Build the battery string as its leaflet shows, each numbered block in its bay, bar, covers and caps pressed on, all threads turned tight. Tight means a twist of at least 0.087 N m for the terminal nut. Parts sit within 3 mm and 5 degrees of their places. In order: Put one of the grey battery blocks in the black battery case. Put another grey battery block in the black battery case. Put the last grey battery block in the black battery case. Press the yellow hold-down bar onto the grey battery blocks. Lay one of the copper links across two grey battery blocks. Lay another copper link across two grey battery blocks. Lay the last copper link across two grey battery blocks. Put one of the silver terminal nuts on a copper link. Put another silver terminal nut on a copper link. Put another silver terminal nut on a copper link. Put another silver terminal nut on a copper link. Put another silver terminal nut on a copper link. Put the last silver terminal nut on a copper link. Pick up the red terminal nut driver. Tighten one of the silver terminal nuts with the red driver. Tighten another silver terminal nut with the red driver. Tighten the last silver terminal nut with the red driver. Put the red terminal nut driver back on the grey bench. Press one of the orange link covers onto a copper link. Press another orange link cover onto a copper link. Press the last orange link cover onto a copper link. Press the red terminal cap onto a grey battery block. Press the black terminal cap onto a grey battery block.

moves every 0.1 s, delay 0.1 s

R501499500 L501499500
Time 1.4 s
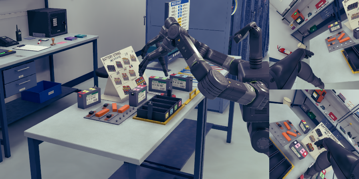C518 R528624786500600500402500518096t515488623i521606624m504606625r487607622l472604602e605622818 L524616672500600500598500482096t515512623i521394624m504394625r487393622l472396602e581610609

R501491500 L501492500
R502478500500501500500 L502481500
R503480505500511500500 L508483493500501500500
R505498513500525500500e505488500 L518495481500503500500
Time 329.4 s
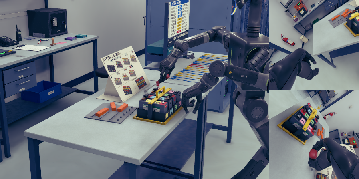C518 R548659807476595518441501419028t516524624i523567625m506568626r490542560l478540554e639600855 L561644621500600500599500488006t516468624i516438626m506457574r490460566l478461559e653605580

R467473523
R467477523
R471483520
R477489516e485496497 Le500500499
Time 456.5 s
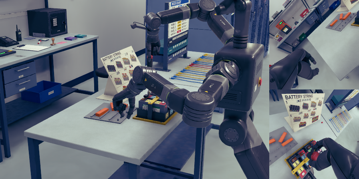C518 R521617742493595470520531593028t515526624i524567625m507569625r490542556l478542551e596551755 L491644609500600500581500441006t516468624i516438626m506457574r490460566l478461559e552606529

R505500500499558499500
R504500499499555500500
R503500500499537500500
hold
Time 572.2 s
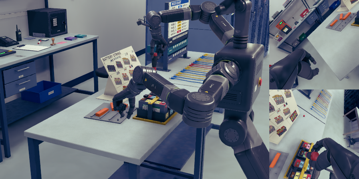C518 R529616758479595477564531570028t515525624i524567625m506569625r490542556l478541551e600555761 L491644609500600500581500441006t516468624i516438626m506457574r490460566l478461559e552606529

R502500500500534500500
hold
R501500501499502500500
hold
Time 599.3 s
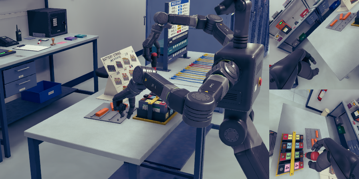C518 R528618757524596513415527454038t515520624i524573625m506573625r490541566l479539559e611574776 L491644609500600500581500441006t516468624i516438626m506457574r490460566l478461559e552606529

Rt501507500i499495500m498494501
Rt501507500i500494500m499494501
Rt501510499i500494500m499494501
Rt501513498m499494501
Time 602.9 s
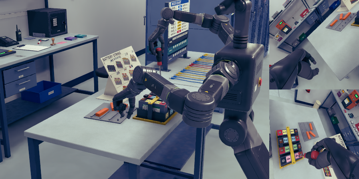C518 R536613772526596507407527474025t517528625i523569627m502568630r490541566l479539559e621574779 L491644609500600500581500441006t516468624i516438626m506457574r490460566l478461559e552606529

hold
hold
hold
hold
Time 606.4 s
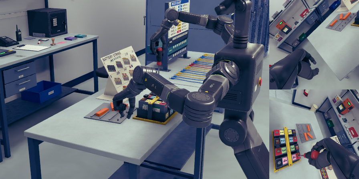C518 R537613772515598510405517473025t517529625i523569627m502568630r490541566l479539559e627576781 L491644609500600500581500441006t516468624i516438626m506457574r490460566l478461559e552606529

hold
R500501500
hold
R501501500
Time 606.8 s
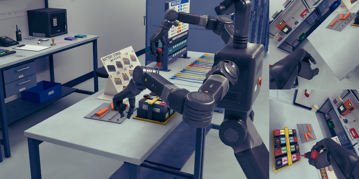C518 R536614772515598510406517471025t517529625i523569627m502568630r490541566l479539559e627577781 L491644609500600500581500441006t516468624i516438626m506457574r490460566l478461559e552606529

hold
hold
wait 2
R500500500
R500501500
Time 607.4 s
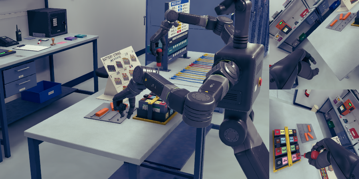C518 R536614772515598510406517471025t517529625i523569627m502568630r490541566l479539559e627577781 L491644609500600500581500441006t516468624i516438626m506457574r490460566l478461559e552606529

hold
R501500501
hold
hold
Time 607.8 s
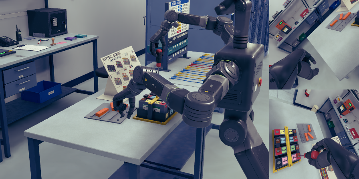C518 R536615772515598510406517471025t517529625i523569627m502568630r490541566l479539559e627577781 L491644609500600500581500441006t516468624i516438626m506457574r490460566l478461559e552606529

hold
R501500500
R501501500
R501502500
R500503500
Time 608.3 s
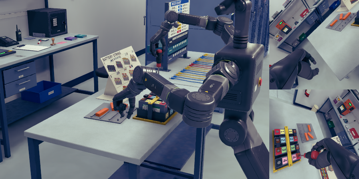C518 R536615772515598510406517471025t517529625i523569627m502568630r490541566l479539559e627577781 L491644609500600500581500441006t516468624i516438626m506457574r490460566l478461559e552606529

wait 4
R501499500
hold
hold
R501500500
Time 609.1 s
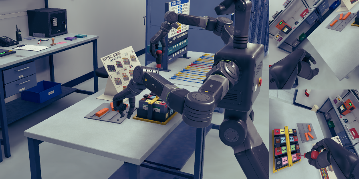C518 R536616772515598510406517471025t517529625i523569627m502568630r490541566l479539559e627578781 L491644609500600500581500441006t516468624i516438626m506457574r490460566l478461559e552606529

hold
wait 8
R500500500
hold
hold
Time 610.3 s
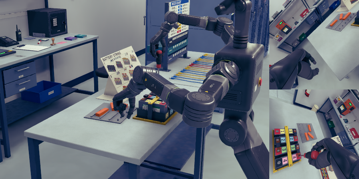C518 R536617772515598510406517471025t517529625i523569627m502568630r490541566l479539559e627578781 L491644609500600500581500441006t516468624i516438626m506457574r490460566l478461559e552606529

R501500500
hold
hold
hold
R500501500
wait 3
R501498501
R501495501
R500493500
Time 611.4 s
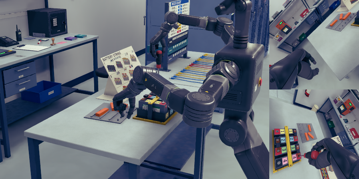C518 R536617772515598510406517471025t517529625i523569627m502568630r490541566l479539559e627578781 L491644609500600500581500441006t516468624i516438626m506457574r490460566l478461559e552606529

R500492500
R501492500
R501493500
R501495500
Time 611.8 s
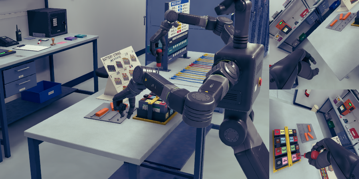C518 R536614772515598510406518471025t517529625i523569627m502568630r490541566l479539559e627577781 L491644609500600500581500441006t516468624i516438626m506457574r490460566l478461559e552606529

hold
hold
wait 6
R500497500
R500495500
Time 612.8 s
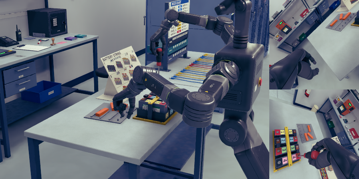C518 R536613772515598510406517471025t517529625i523569627m502568630r490541566l479539559e627577781 L491644609500600500581500441006t516468624i516438626m506457574r490460566l478461559e552606529

R501496501499501501500e502496499
R502498501
R502500500500501501500
R502500500
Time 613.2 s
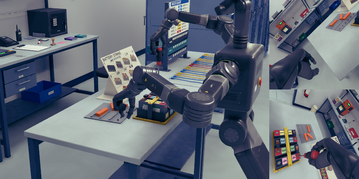C518 R537612772514599509405516472025t517529625i523569627m502568630r490541566l479539559e627576781 L491644609500600500581500441006t516468624i516438626m506457574r490460566l478461559e552606529

hold
hold
R500500500
hold
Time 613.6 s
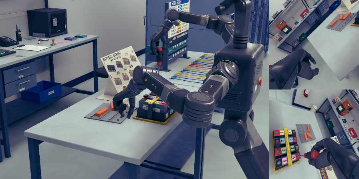C518 R537613772514599509405516473025t517529625i523569627m502568630r490541566l479539559e628576781 L491644609500600500581500441006t516468624i516438626m506457574r490460566l478461559e552606529

hold
hold
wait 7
R501500500
hold
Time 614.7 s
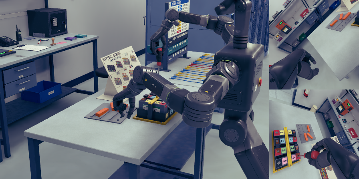C518 R537613772514599509405516473025t517529625i523569627m502568630r490541566l479539559e628576781 L491644609500600500581500441006t516468624i516438626m506457574r490460566l478461559e552606529

R501501500
R501501500
R501501500
hold
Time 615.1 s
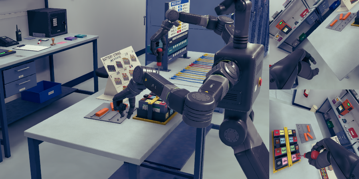C518 R537614772514599509405516473025t517529625i523569627m502568630r490541566l479539559e628576781 L491644609500600500581500441006t516468624i516438626m506457574r490460566l478461559e552606529

R500500500
hold
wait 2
R501500500
hold
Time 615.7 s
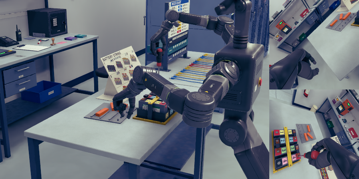C518 R537614772514599509405516473025t517529625i523569627m502568630r490541566l479539559e628577781 L491644609500600500581500441006t516468624i516438626m506457574r490460566l478461559e552606529

R501501501
hold
R500500500
hold
hold
